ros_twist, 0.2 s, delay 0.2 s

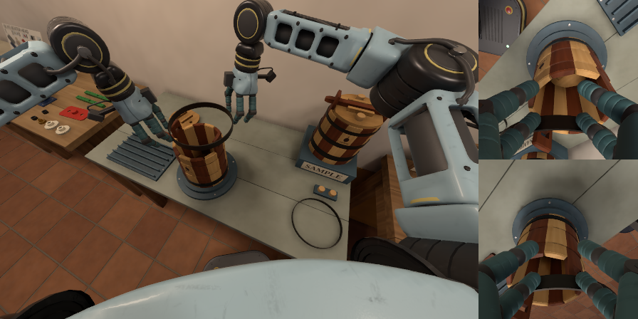R 519 -64 308, -5 17 -98, -97 -23 1, 36, tips 18 -26 131, 19 26 131, -19 26 131, -19 -27 131. L 465 159 309, 4 -18 -98, 97 24 -1, 36, tips 19 26 131, 19 -26 131, -19 -26 131, -19 27 131. Base. Head -9 55. Camera 126 -10 632, 56 -9 -82, -15 -99 0

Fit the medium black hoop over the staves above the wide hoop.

right_twist: {linear: {x: 0.008, y: 0.006, z: -0.002}, angular: {x: 0.00, y: 0.00, z: 0.00}}
right_gripper: {position: 0.037}
right_thumb: {thumb_x: 0.000, thumb_y: 0.000, thumb_z: 0.000}
right_index: {index_x: 0.000, index_y: 0.000, index_z: 0.000}
right_middle: {middle_x: 0.000, middle_y: 0.000, middle_z: 0.000}
right_ring: {ring_x: 0.000, ring_y: 0.000, ring_z: 0.000}
left_twist: {linear: {x: 0.003, y: 0.003, z: 0.003}, angular: {x: 0.00, y: 0.00, z: 0.00}}
left_gripper: {position: 0.035}
left_thumb: {thumb_x: 0.000, thumb_y: 0.000, thumb_z: 0.000}
left_index: {index_x: 0.000, index_y: 0.000, index_z: 0.000}
left_middle: {middle_x: 0.000, middle_y: 0.000, middle_z: 0.000}
left_ring: {ring_x: 0.000, ring_y: 0.000, ring_z: 0.000}
cmd_vel: {linear: {x: 0.000, y: 0.000}, angular: {z: 0.00}}
head: {pan: 0.00, tilt: 0.00}
